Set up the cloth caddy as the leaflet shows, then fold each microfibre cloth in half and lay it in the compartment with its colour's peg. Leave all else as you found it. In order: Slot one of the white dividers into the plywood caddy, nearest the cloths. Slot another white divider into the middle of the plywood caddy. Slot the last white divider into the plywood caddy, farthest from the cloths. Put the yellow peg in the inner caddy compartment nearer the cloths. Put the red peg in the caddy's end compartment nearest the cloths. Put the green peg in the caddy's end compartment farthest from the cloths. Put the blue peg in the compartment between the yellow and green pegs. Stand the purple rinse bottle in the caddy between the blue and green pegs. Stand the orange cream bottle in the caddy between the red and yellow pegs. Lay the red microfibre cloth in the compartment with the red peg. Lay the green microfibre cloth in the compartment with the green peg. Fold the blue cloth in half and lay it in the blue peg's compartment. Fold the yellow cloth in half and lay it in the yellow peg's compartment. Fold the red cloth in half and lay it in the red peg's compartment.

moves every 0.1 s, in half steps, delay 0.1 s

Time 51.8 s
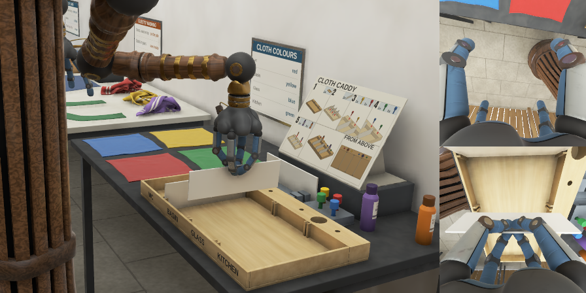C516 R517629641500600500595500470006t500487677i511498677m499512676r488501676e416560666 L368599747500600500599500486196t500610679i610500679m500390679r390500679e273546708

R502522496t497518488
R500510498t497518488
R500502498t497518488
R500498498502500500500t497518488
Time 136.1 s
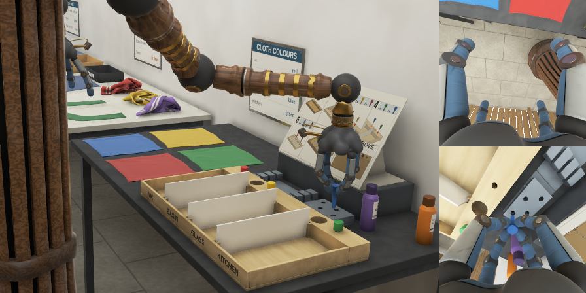C516 R588641648500600501592500540020t500480678i519500678m500519679r480500678e486566665 L368599747500600500599500486196t500610679i610500679m500390679r390500679e273547707

R467468493498504500500e473492513
R451488491498506500500e457504510
R445498489500506502500e451508509
R443500490500506502500e452508507
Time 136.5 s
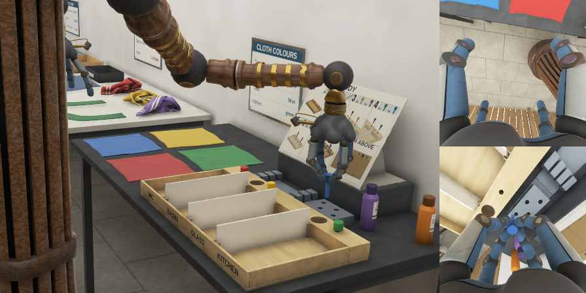C516 R581633646500600500593500538020t500480678i519500678m500519679r480500678e479564668 L368599747500600500599500486196t500610679i610500679m500390679r390500679e273547707

R443502490500508502500e450506505
R447506489500508502500e452506503
R461518492e464508500
R478528496
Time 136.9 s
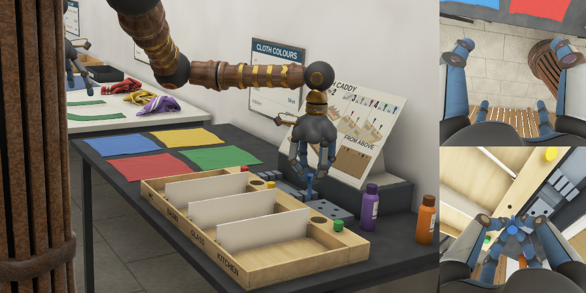C516 R568633645500600500595500532020t500480678i519500678m500519679r480500678e468566669 L368599747500600500599500486196t500610679i610500679m500390679r390500679e273546707

R492526497i479501488r521499487
R500518496
hold
hold
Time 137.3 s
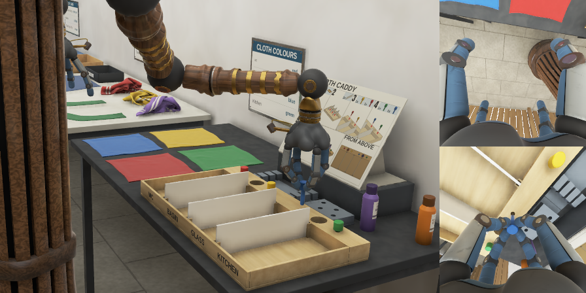C516 R565639644499600500595500532020t500480678i519500678m500519679r480500678e465568668 L368599747500600500599500486196t500610679i610500679m500390679r390500679e273546707

hold
R500500498
R500502498
R500504498
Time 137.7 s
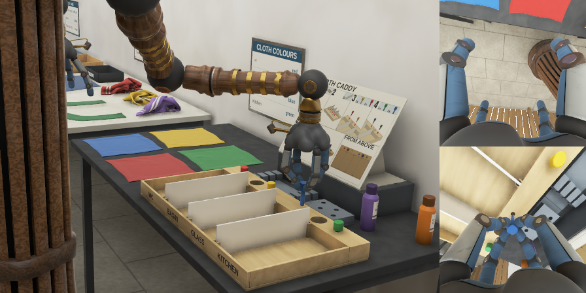C516 R565639644499600500595501532020t500480678i519500678m500519679r480500678e465568668 L368599747500600500599500486196t500610679i610500679m500390679r390500679e273546707

R500506498
R500508498
R500508500
R500508500500500498500
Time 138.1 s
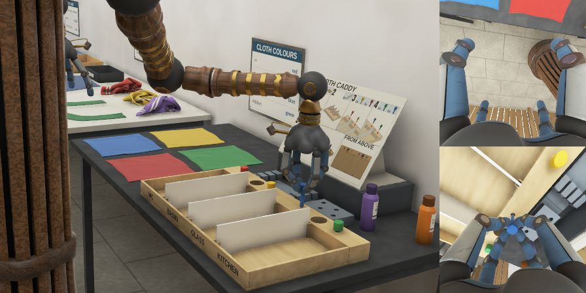C516 R565640645499600500595501532020t500480678i519500678m500519679r480500678e465569668 L368599747500600500599500486196t500610679i610500679m500390679r390500679e273546707

R500510498
R500510498
R500510498
R502510496
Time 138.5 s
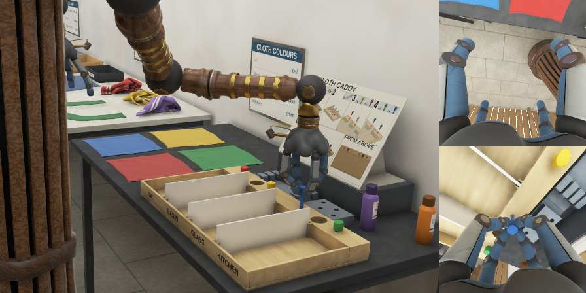C516 R565643645500600500595500532020t500480678i519500678m500519679r480500678e464570667 L368599747500600500599500486196t500610679i610500679m500390679r390500679e273546707

R502510496
R500508496
R500508498
R500510498
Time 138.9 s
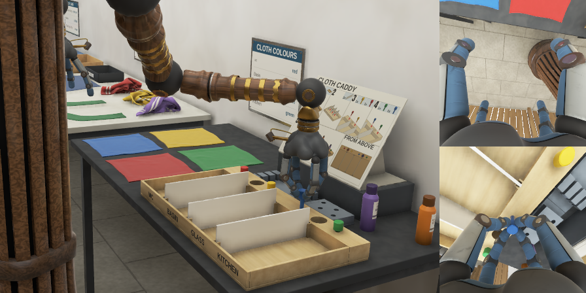C516 R565645645500600500595500532020t500480678i519500678m500519679r480500678e464571667 L368599747500600500599500486196t500610679i610500679m500390679r390500679e273546707

R500512498
R500510498
R500510498
R502510498
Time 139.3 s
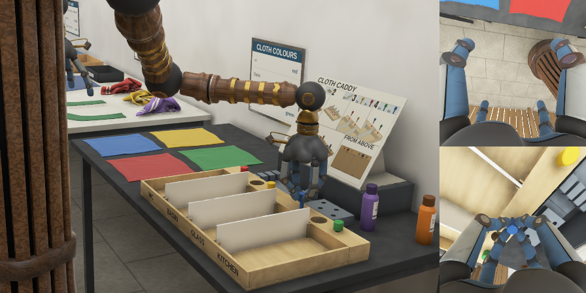C516 R565647645500600500595500532020t500480678i519500678m500519679r480500678e463572666 L368599747500600500599500486196t500610679i610500679m500390679r390500679e273546707

R502508496
R500508496
R500510498
R502510498
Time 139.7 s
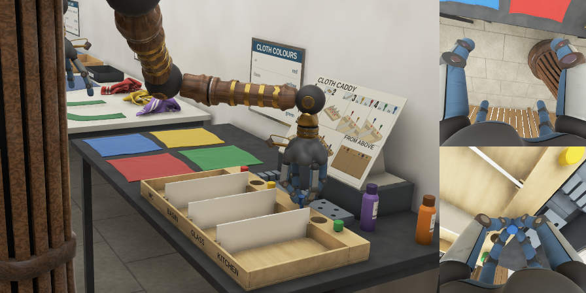C516 R565649645500600500595500532020t500480678i519500678m500519679r480500678e463573665 L368599747500600500599500486196t500610679i610500679m500390679r390500679e273546707

R502510498e504496504
R500510498e504496504
R500510498e502502498
R500508496
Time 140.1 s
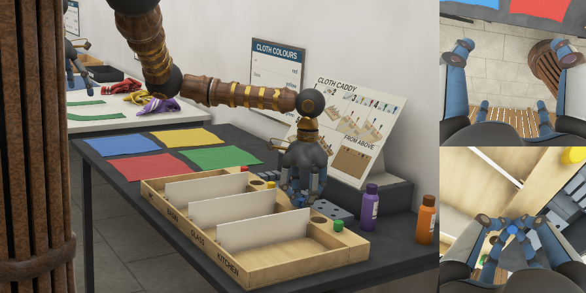C516 R565652645500600500595500532020t500480678i519500678m500519679r480500678e464573665 L368599747500600500599500486196t500610679i610500679m500390679r390500679e273547707

R500508496
R500500498i479500488r520499488
hold
R502500498
